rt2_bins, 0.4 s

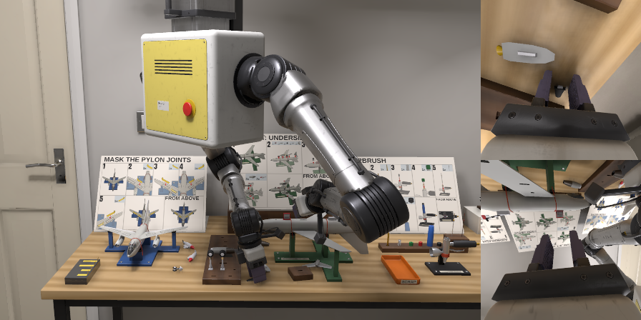R 256 -148 210, 40 77 -50, -91 41 -10, 30. L 144 -73 17, 20 -10 -98, -47 -88 0, 31. Base. Camera -791 -967 643, 68 70 -21, 72 -69 0

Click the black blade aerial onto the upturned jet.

0 128 128 128 128 128 128 221 128 128 128 128 128 128 254 128 128 128
